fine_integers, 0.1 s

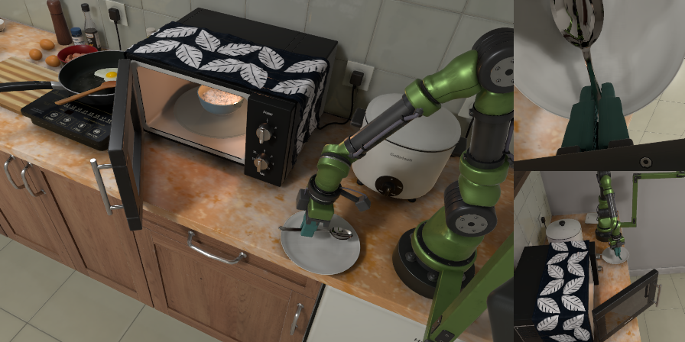R 281 94 57, 9 4 -100, -44 90 0, 7. Camera 149 651 768, 32 -65 -69, -87 -49 6
28074,9359,5663,-6799,29682,368,746

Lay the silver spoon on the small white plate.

28076,9360,5463,-6787,29694,362,0
